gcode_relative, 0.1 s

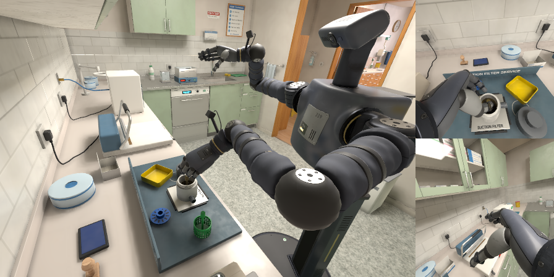R 479 -320 464, 81 28 -51, 52 -74 43, 96, tips 15 -12 123, 21 106 124, 4 106 125, -13 107 122, -28 104 102. L 563 55 145, 33 -41 -85, -78 -63 0, 15, tips 15 -26 125, 15 -68 126, 6 -43 74, -10 -40 66, -22 -39 60. Camera 541 604 550, -7 -89 -46, -100 6 4

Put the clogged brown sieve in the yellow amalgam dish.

T2 G91 G1 X0.0 Y-0.1 Z-8.6 A0.0 B0.0 C0.0 S15.0
